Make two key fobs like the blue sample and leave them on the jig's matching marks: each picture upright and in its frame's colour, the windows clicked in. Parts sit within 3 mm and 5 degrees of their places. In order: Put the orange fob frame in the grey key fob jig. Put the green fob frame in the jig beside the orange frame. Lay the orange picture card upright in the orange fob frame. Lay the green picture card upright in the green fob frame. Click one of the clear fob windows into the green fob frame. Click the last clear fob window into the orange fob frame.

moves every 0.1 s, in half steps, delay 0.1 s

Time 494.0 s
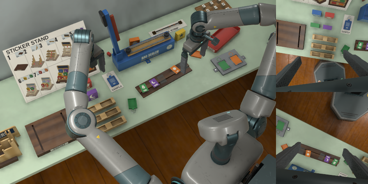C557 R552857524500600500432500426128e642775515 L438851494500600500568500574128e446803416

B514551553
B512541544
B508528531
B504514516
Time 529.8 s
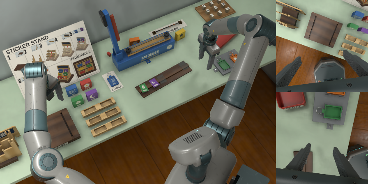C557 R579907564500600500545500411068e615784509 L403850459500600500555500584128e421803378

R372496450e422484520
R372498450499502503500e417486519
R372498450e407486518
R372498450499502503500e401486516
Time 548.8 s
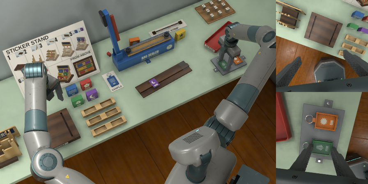C557 R611921573500600500548500412057e636803508 L403850459500600500555500584128e421803378

R500494500
R500488500
R500484500
R501484497
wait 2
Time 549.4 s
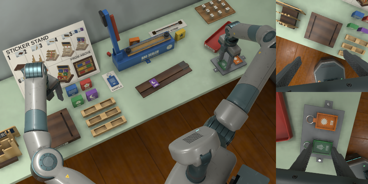C557 R611919574500600500548500412057e636803507 L404850459500600500555500583128e421803378

hold
R501498497500500500473
hold
hold
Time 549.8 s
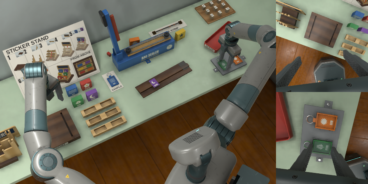C557 R611919574500600500548500412042e636802507 L403850459500600500555500584128e421803378

hold
R501500497
R501506497
R501512497
R501518497
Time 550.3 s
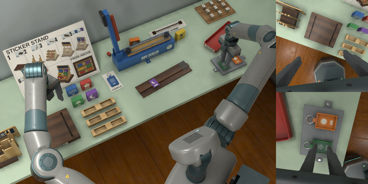C557 R611919573500600500548500412030e636803507 L403850459500600500555500583128e421803378

R499520498
R501526497
R501534497
R501542497
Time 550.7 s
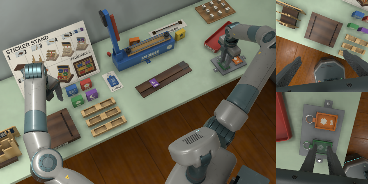C557 R611920573500600501548501412030e635804508 L403850458500600500555500584128e421803378

R501544497e502534512
R501544497e501530511
hold
hold
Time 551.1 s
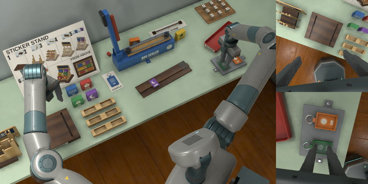C557 R611920573500600501547501412030e636805508 L403850458500600500555500584128e421803378

hold
R501524497
R496500497
R482472496498498501500
R463442495500496500540
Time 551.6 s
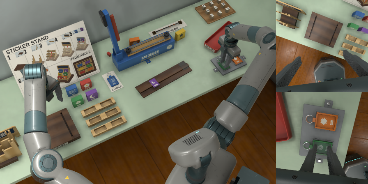C557 R611920573500600500548500412030e636805508 L403850459500600500555500584128e421803378

R435424495
R408424491502494499500
R390450492
R381472495498494501500e469516531
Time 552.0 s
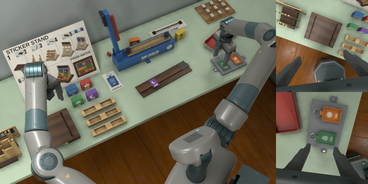C557 R601911573500600500549500413070e633799507 L403850459500600500555500584128e421803378

R376490496499496503500e467530539
R376496496499496503500
R375500494501496502500
R379502492501494502500
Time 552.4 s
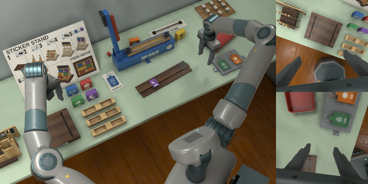C557 R581908573500600500552500415070e628802512 L404850459500600500555500583128e421802378

R389512493
R405520493501496502500
R436532497
R466536496
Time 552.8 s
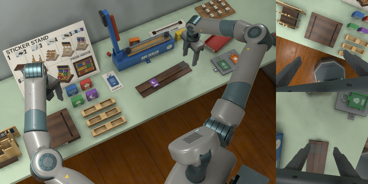C557 R561909572501600500554500416070e620808520 L403850459500600500555500584128e421802378

R487528498
hold
hold
hold
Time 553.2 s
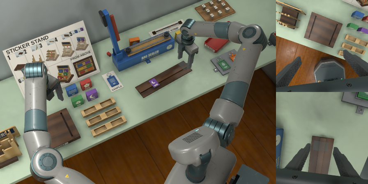C557 R557915572500600500555500416070e617812522 L404850459500600500555500583128e421802378

hold
R499512498500498500500
R498526501500498500497
R498534501
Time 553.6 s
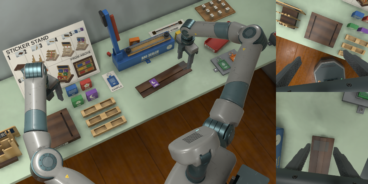C557 R556915572500600500555500416070e617812522 L403850459500600500555500584128e421802378

R500528500500500500497
R499516498
R501508497
hold
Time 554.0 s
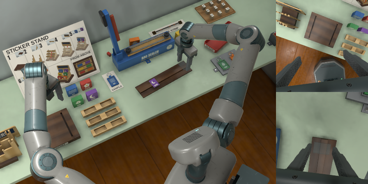C557 R556921573500600500555500417064e615815524 L403850459500600500555500583128e421802378

hold
hold
R503498496501500502497
hold
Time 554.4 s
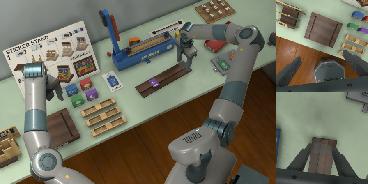C557 R556921573500600500555500417064e615816524 L403850459500600500555500584128e421802378

R502496495500500500497
R501496497
R501496497500500500497
hold
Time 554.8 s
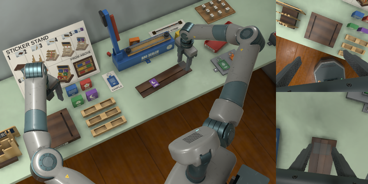C557 R556921573500600500555500417056e615816524 L404850459500600500555500584128e421802378

R501496497500500500497
hold
R501496497502500499497
hold
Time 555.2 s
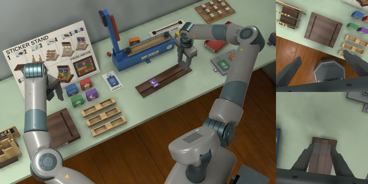C557 R556921573500600500555500417051e615816524 L404850459500600500555500584128e421802378

R503498496500500500497
hold
hold
hold
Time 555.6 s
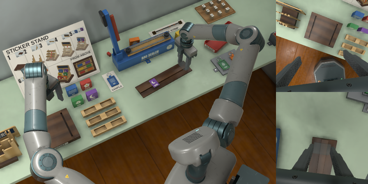C557 R556921573500600500555500417051e615816524 L403850459500600500555500584128e421802378

hold
hold
R504498495
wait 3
R504476495
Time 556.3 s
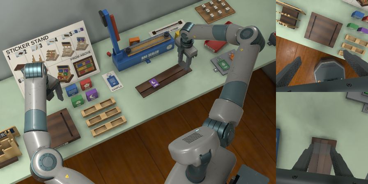C557 R556921573500600500555500417051e615816524 L403850459500600500555500584128e421802378

R510454497
R533436502
R560434505502502499500
R593444510502504499500
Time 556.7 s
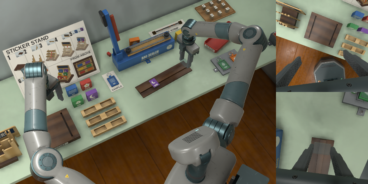C557 R559915573500600500555500417051e618813522 L403850459500600500555500583128e421802378

R614458512500506500500
R627474514
R631484514499504498500
R632490516499504498500
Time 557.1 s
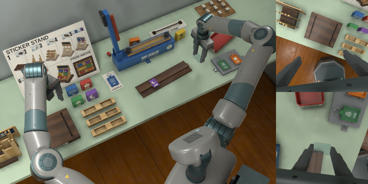C557 R578908576499600500553500415051e626806515 L404850459500600500555500584128e421802378

R634494515501506497500
R635496516
R632500516502506499500
R632502516
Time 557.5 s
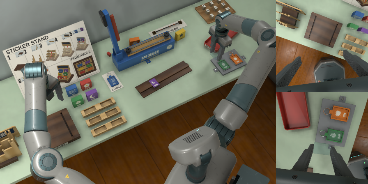C557 R600908579500600500551500414051e633802509 L403850459500600500555500584128e421802378

R631508517500506500500
R621516515
R604526511499504498500
R572534506
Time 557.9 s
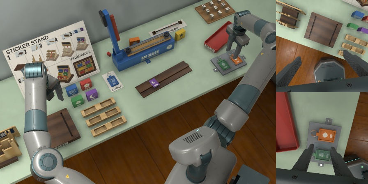C557 R622910582499600500548500412051e637804507 L404850459500600500555500583128e421803378

R539540501501502497500
R513532499
hold
hold
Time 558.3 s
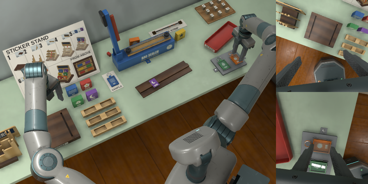C557 R629916583500600500547500412051e638808508 L403850459500600500555500584128e421803378

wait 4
R499496498
hold
R499496498
hold
hold
R496506497505500513500
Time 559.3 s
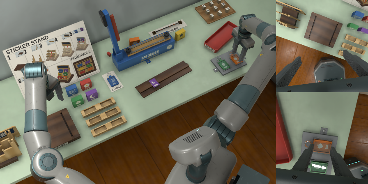C557 R629916583500600500547500412051e638809508 L403850459500600500555500584128e421803378

R495512498509498525500
R495516498508498523500
R499512498
R503508496500500504500
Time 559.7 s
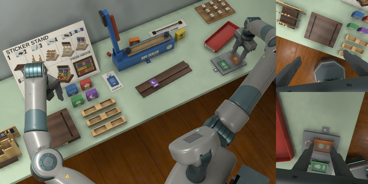C557 R628919583489599504547508412051e642810506 L404850459500600500555500583128e421803378

R509502495500500500500
R509502495503500494500
R504502495505500488500
R500502496500500484500
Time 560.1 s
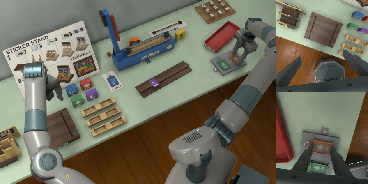C557 R629920583490599504547509412051e642811506 L403850459500600500555500584128e421803378

R498504497493500483500
R499504498490502487500
R499504498492502490500
hold
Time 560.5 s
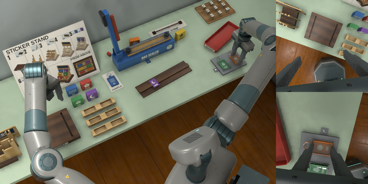C557 R629921583499600501547502412051e639810508 L403850459500600500555500584128e421803378

hold
hold
hold
hold
R501498497501500502507
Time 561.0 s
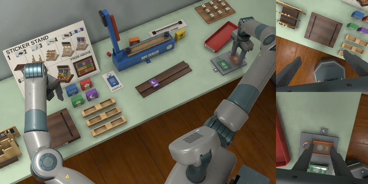C557 R629921583500600500547500412051e638810509 L404850459500600500555500583128e421803378

hold
hold
R501498497500500500500
R501494497
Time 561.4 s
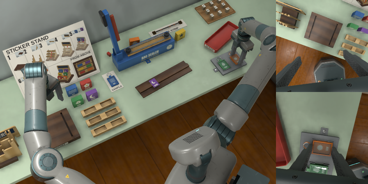C557 R629921583500600501547501412057e638810509 L403850459500600500555500584128e421803378

R501488497
R501484497
R499484498
R499490498
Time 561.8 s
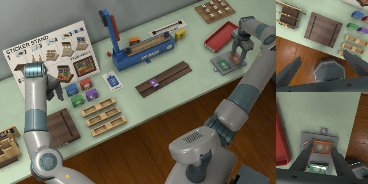C557 R629919583500600500547500412058e638810509 L404850459500600500555500583128e421803378

hold
hold
R501498497500500500473
hold
hold
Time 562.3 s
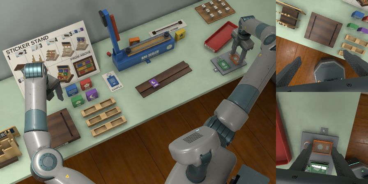C557 R629919583500600500547500412058e638810509 L403850459500600500555500584128e421803378

hold
hold
R501502497
R501508497
R501516497
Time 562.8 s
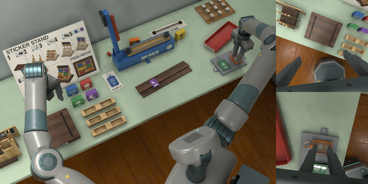C557 R629919583500600500547500412031e638810509 L403850459500600500555500583128e421803378

R501520497
R501522497e502526508
R501530497
R501538497
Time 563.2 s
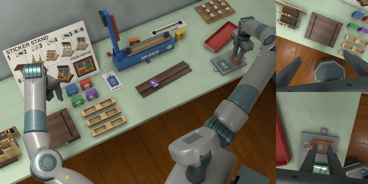C557 R629920583500600501547501412031e638811509 L403850458500600500555500584128e421802378

R501544497
R501544497
hold
hold
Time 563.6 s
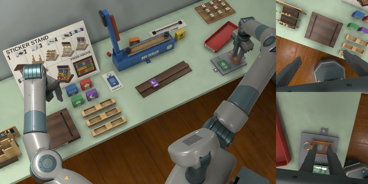C557 R629920583500600501547501412030e638813509 L403850458500600500555500584128e421803378

R502506503500500500500 L505498504
hold
hold
R503506501
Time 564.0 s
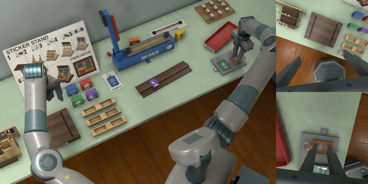C557 R629920583500600500547500412030e638812509 L403850459500600500555500583128e421803378

hold
R503504501
hold
R502500499
R501500497
R501498497
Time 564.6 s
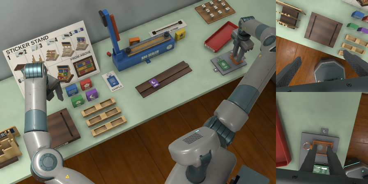C557 R629920584500600500547500412030e638812509 L403850459500600500555500584128e421803378

R501486497
R503458496
R503422496
R500390496
